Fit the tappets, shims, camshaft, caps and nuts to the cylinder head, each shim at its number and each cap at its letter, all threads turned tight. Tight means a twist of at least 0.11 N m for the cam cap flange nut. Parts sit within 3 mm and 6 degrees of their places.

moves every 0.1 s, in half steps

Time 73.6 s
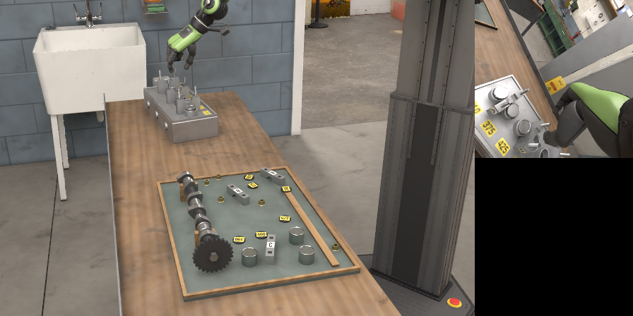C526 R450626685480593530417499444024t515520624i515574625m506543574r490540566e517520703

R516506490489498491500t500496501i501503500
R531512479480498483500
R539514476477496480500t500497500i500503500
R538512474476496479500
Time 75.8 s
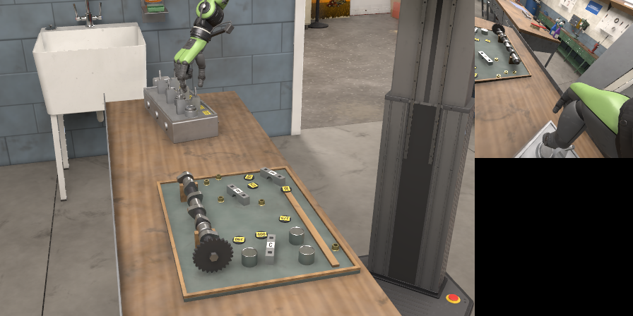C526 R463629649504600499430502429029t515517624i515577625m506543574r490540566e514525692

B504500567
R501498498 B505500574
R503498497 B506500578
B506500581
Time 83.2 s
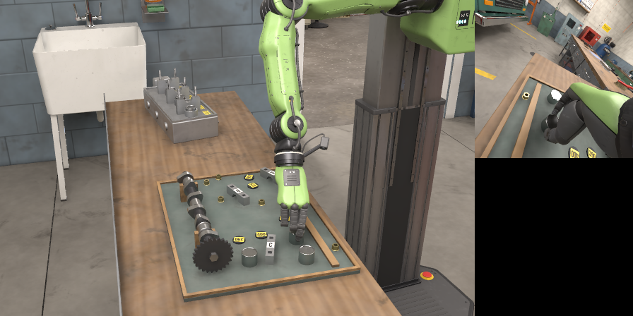C526 R528665505502600500498500400017t515525624i515569626m506543574r490540566e524559573

Rt501516496i502484495r500500497
Rm500500497
Rt501517496i501484496m500500497r500500497
Ri502484496m500500497r500500497
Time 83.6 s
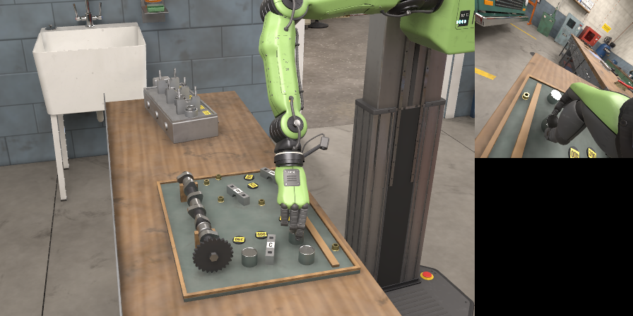C526 R528665505502600500498500400015t515526624i515568625m506543571r490540562e524559574

Rm500500497
Rm500500497r500501497
R500496500
R500484500m500500497r500501497e501484498
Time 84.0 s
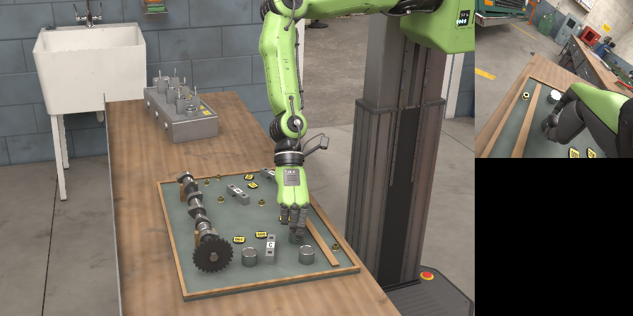C526 R528665505502600500498500400015t515526624i515568625m506543567r490541559e524559573

R502470501e501468498
R502454501e501458498
R502444501m500501498r500501499e501454498
R500440503e501452498
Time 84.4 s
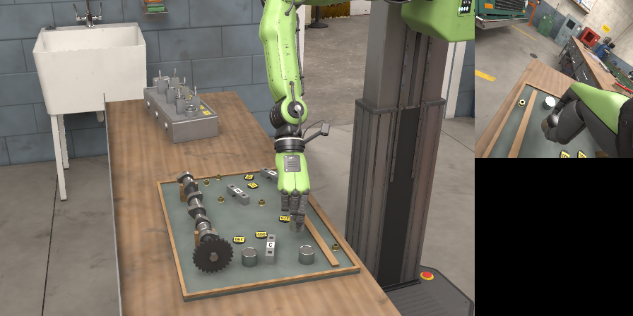C526 R528657504502600500498500400015t515526624i515568625m506544565r490542557e524551573

R502444504e501454498
R500446506e501454498
R500446506e501454498
R500444506e501454498
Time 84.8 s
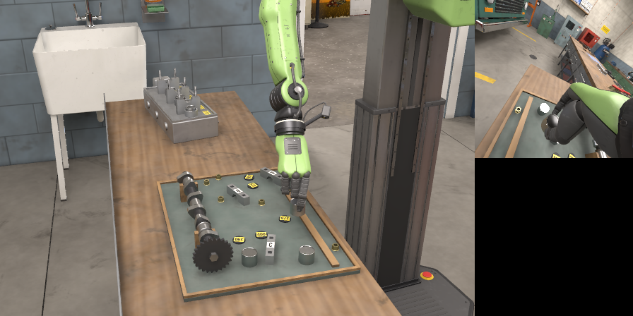C526 R528645504502600500498500400015t515526624i515568625m506544563r490543556e524541573

R500450506e500454500
R500460506e499458502
hold
hold
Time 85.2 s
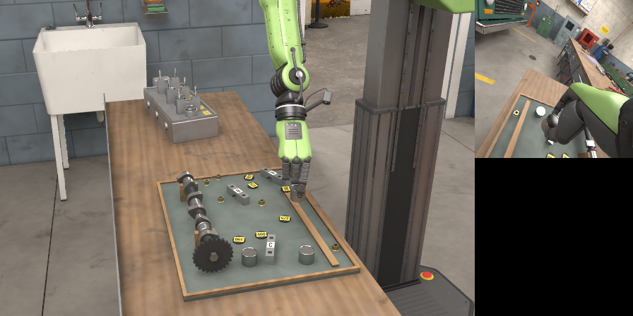C526 R528639505502600500498500400015t515526624i515568625m506544563r490543556e524533573

R500502500
hold
hold
hold
R496496499
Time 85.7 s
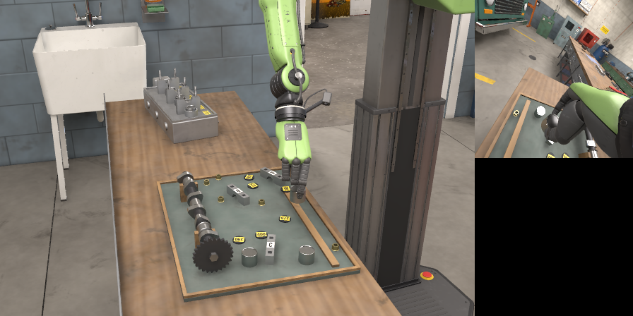C526 R528639505502600500498500400015t515526624i515568625m506544563r490543556e524533574

R480492493500502500500
R455486485502506501500
R429478478500508503500
R414468474500508503500
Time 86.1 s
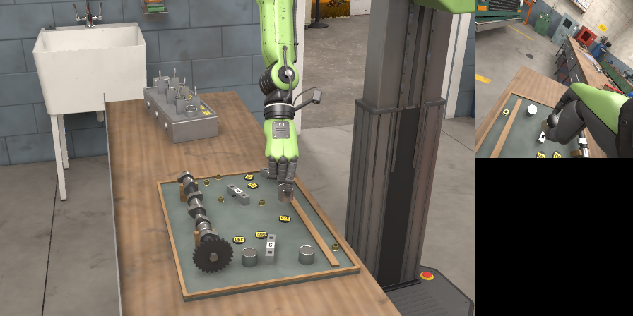C526 R519636502501600501495501400015t515526624i515568625m506544563r490543556e524532572

R412460474499510502500
R419456478499510502500
R432458484499508502500
R452468488
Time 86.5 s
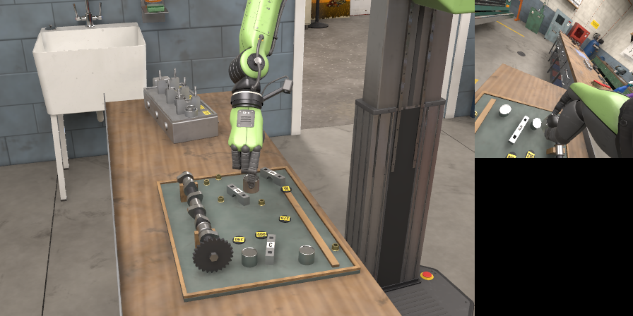C526 R502628497501600500488500401015t515526624i515568625m506544563r490543556e525531570

R475482495
hold
hold
hold
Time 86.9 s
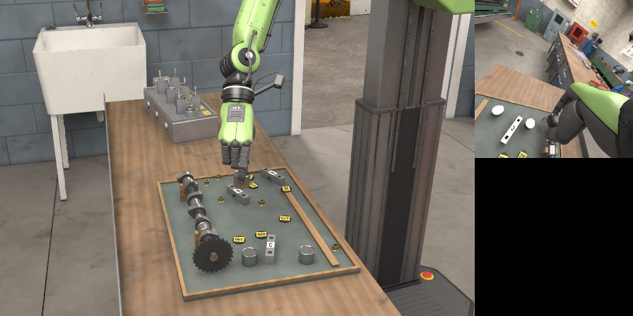C526 R498626497500600500488500401015t515526624i515568625m506544563r490543556e525531570

B500500498
B498500492
R500498500500502500500 B496500482
B494500471
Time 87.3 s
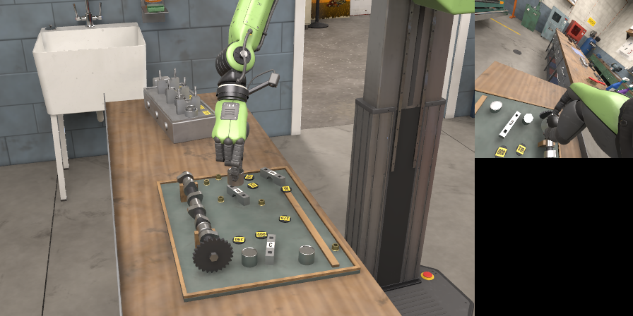C526 R494626502500600500484500401015t515526624i515568625m506544563r490543556e524531573

R498498506 B492500461
R498500506 B489500452
B487501443
R499498504 B486501436
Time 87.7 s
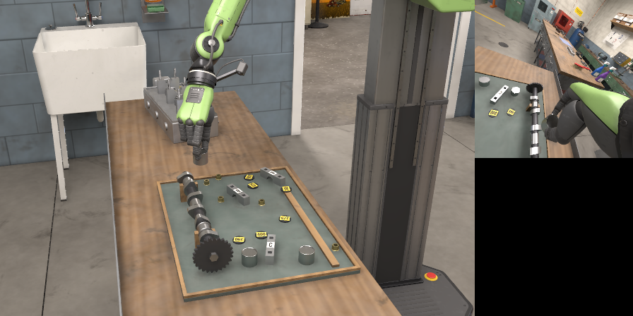C526 R473626530500600500469500405015t515526624i515568625m506544563r490543556e514531593

B485501430
B484501427
B483501421
R502498501 B482501419
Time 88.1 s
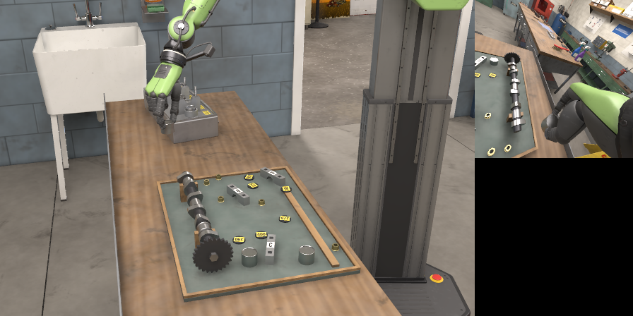C526 R451626575500600500449500414015t515526624i515568625m506544563r490543556e505531627

B482502417
B482502416
B483502418
B483501423
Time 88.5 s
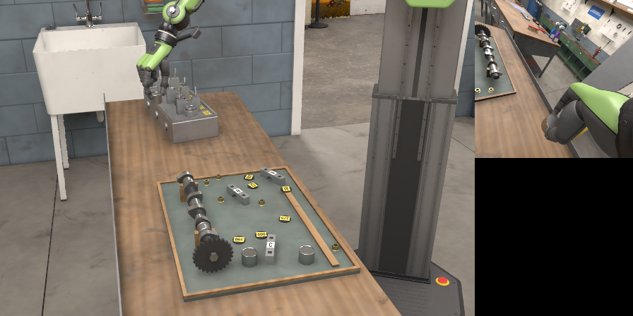C526 R439626623500600500432500427015t515526624i515568625m506544563r490543556e504531666

B484501427
B485501431
B486501436
B487501444
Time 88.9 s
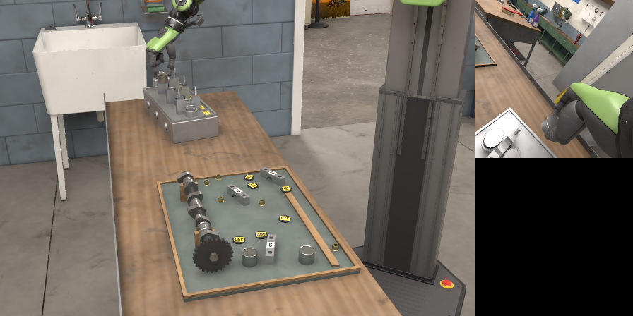C526 R439626669500600499418500442015t515526624i515568625m506544563r490543556e511531699

R500500497 B490501454
B492501463
B494501472
R500498494 B496501482
